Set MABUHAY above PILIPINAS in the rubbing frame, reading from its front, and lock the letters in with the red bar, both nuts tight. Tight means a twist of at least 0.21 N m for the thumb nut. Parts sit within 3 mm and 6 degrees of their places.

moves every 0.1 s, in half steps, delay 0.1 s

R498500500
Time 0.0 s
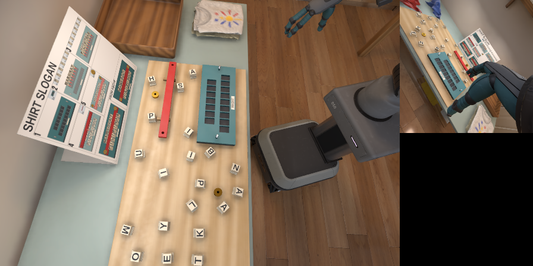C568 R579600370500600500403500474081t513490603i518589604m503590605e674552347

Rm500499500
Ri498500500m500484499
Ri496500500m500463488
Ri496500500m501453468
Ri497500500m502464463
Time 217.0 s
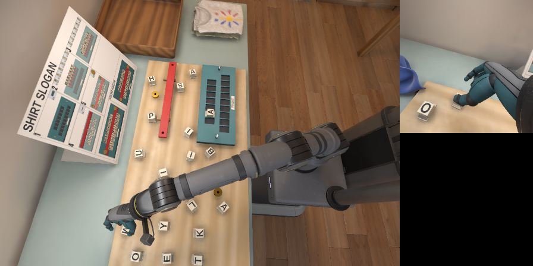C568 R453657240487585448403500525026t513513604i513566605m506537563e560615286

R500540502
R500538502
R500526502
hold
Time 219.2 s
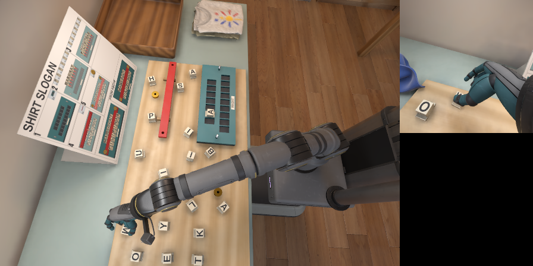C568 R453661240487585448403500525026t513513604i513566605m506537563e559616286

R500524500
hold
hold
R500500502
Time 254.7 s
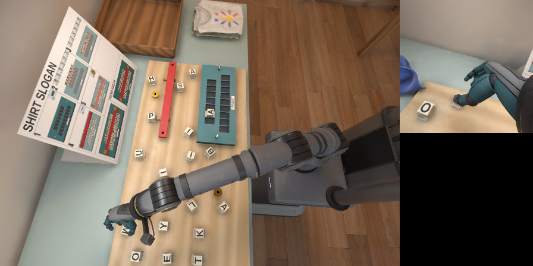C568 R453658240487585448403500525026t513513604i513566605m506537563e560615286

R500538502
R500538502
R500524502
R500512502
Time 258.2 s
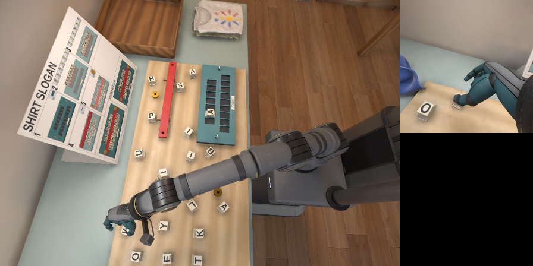C568 R453657240487585448403500525026t513513604i513566605m506537563e560615286

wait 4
R500514502
R500528502
R500540502
R500538502
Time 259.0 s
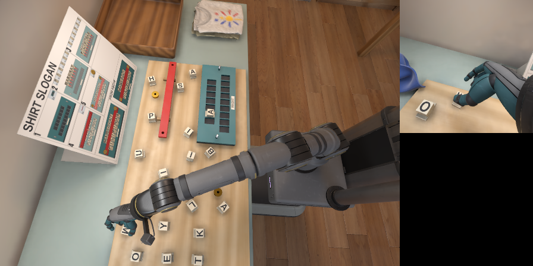C568 R453661240487585448403500525026t513513604i513566605m506537563e559616286

R500526502
hold
hold
hold
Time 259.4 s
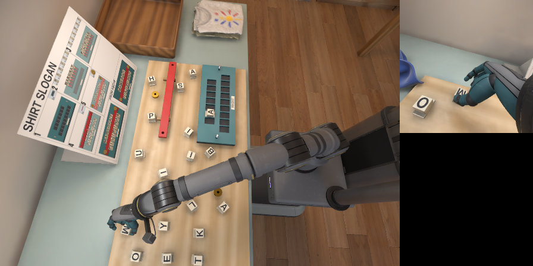C568 R453665240487585448403500525026t513513604i513566605m506537563e559616286

R500470502
R500446502
R500446502
hold
hold
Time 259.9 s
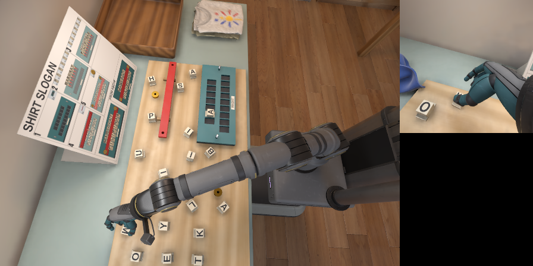C568 R453658240487585448403500525026t513513604i513566605m506537563e560615286

R500498502
hold
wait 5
R500512502
R500528502
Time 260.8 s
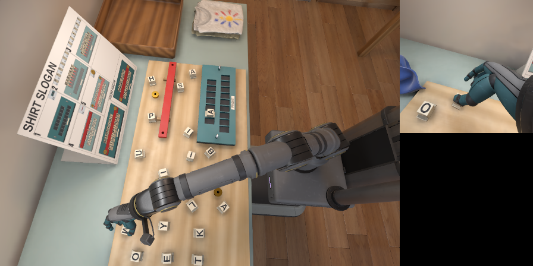C568 R453658240487585448403500525026t513513604i513566605m506537563e560615286

R500538502
R500538502
R500524502
R500512502
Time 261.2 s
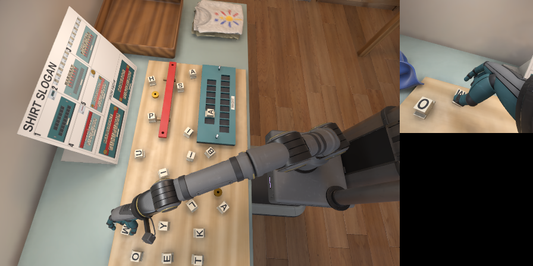C568 R453664240487585448403500525026t513513604i513566605m506537563e559616286

hold
hold
hold
R500470500
R500446500
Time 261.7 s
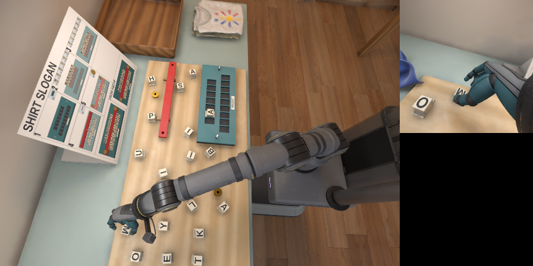C568 R453664240487585448403500525026t513513604i513566605m506537563e559616286

R500448502
R502472502
R500492502
hold
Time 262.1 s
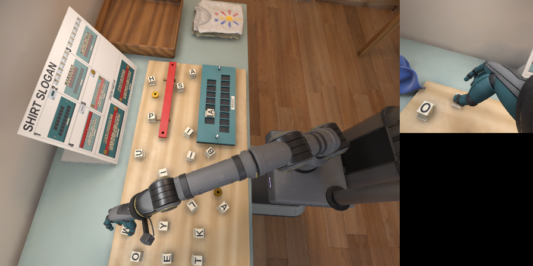C568 R453657240487585448403500525026t513513604i513566605m506537563e560615286

hold
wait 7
R500512502
R500528502
R500538502
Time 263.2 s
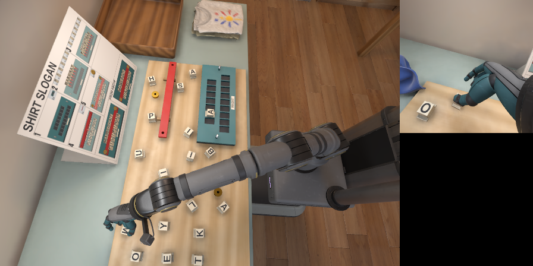C568 R453659240487585448403500525026t513513604i513566605m506537563e560615286

R500538502
R500524502
R500512502
hold
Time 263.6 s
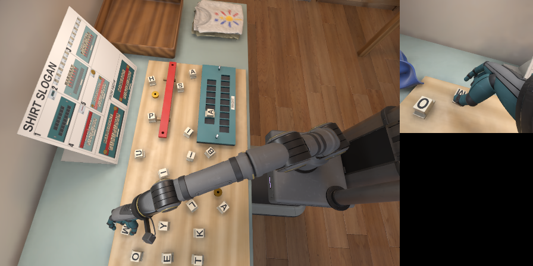C568 R453665240487585448403500525026t513513604i513566605m506537563e559616286

hold
hold
R500470502
R500446502
R500448502
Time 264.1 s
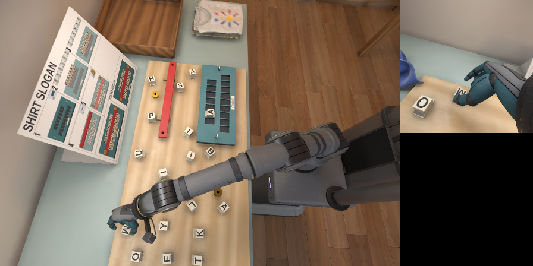C568 R453662240487585448403500525026t513513604i513566605m506537563e560616286

R502472500
hold
hold
hold
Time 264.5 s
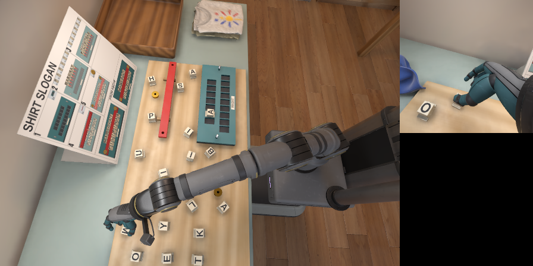C568 R453657240487585448403500525026t513513604i513566605m506537563e560615286

hold
hold
hold
B500499500
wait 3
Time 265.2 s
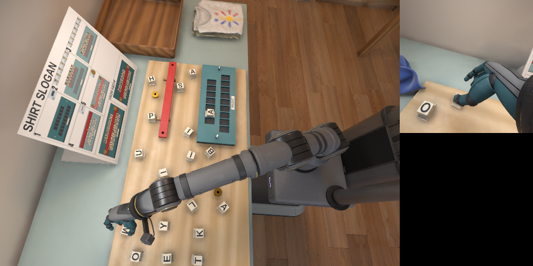C568 R453657240487585448403500525026t513513604i513566605m506537563e560615286

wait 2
R500512502
R500528502
R500538500
R500538500
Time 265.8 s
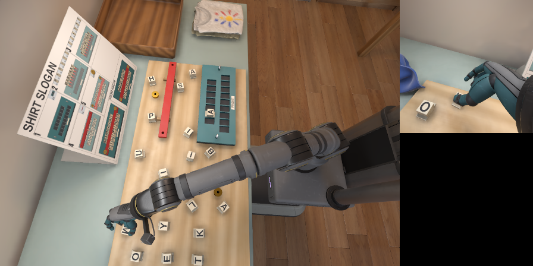C568 R453661240487585448403500525026t513513604i513566605m506537563e560616286

R500524500
R500512502
hold
hold
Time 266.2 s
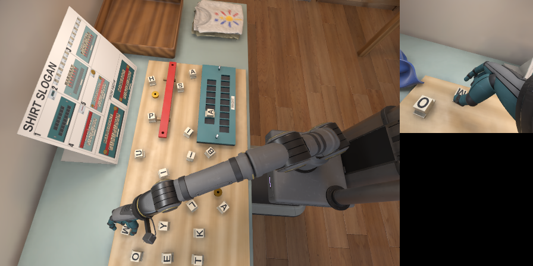C568 R453665240487585448403500525026t513513604i513566605m506537563e559616286

hold
R500470502
R500446502
R500446502
hold
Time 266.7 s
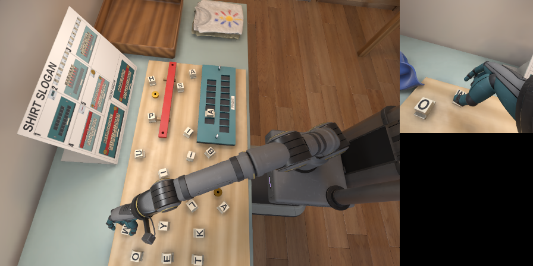C568 R453659240487585448403500525026t513513604i513566605m506537563e560615286

hold
hold
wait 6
R500512502
R500528502
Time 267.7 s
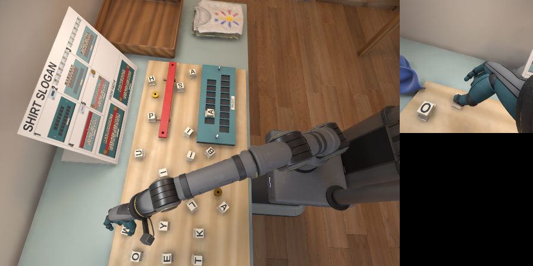C568 R453657240487585448403500525026t513513604i513566605m506537563e560615286

R500538502
R500538502
R500526502
hold
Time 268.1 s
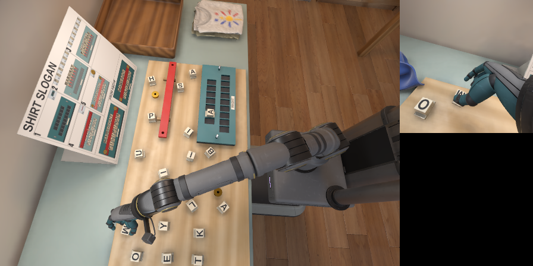C568 R453664240487585448403500525026t513513604i513566605m506537563e559616286

hold
hold
R500470500
R500444500
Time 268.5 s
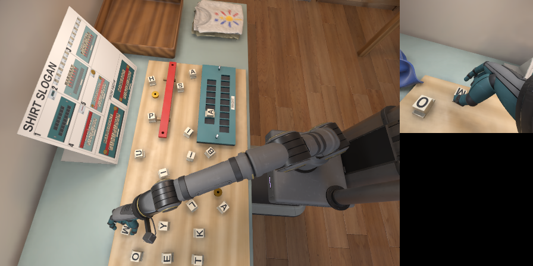C568 R453665240487585448403500525026t513513604i513566605m506537563e559616286

R500446502
hold
R500492502
hold
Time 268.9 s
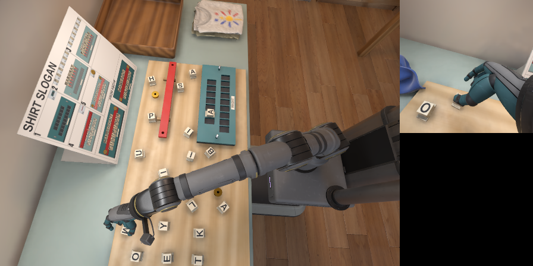C568 R453657240487585448403500525026t513513604i513566605m506537563e560615286

hold
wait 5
R500512502
R500528502
R500540502
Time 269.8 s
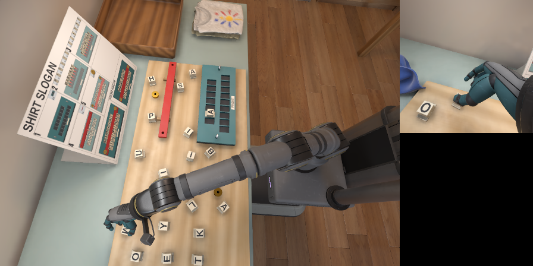C568 R453659240487585448403500525026t513513604i513566605m506537563e560615286

R500538502
R500526502
hold
hold
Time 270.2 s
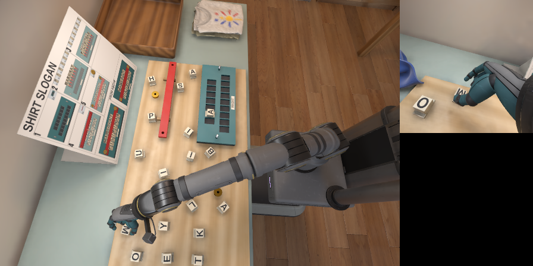C568 R453665240487585448403500525026t513513604i513566605m506537563e559616286

hold
R500470502
R500446502
R500446502
hold
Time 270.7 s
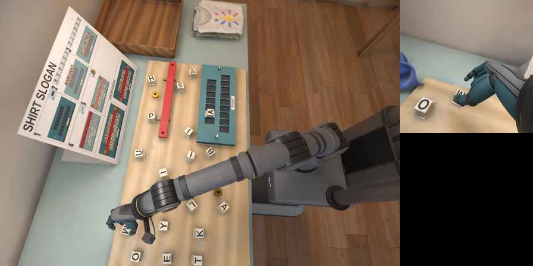C568 R453659240487585448403500525026t513513604i513566605m506537563e560615286

hold
hold
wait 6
R500512502
R500526502
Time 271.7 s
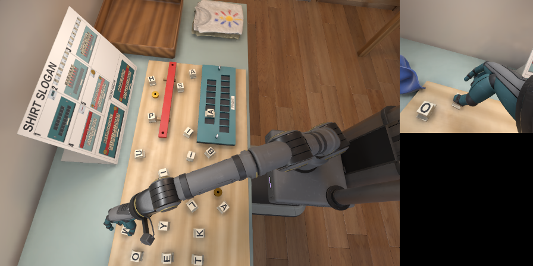C568 R453658240487585448403500525026t513513604i513566605m506537563e560615286

R500538502
R500538502
R500526502
hold
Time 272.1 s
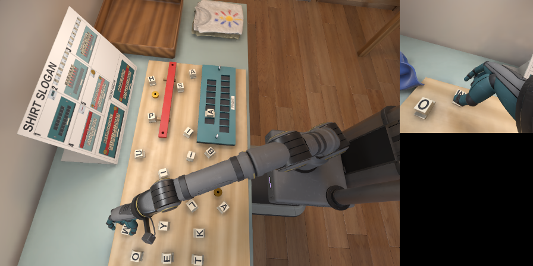C568 R453664240487585448403500525026t513513604i513566605m506537563e559616286

hold
hold
R500470500
R500446500
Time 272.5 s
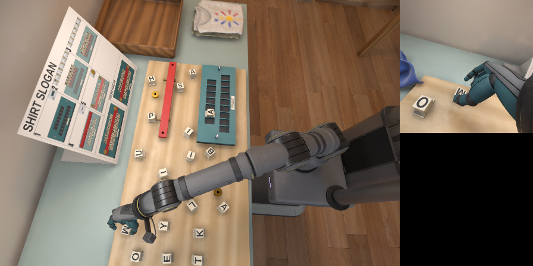C568 R453664240487585448403500525026t513513604i513566605m506537563e559616286

R500448502
R500472502
hold
hold
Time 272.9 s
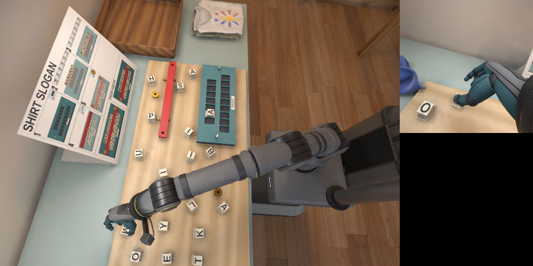C568 R453657240487585448403500525026t513513604i513566605m506537563e560615286

hold
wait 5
R500512502
R500528502
R500538502
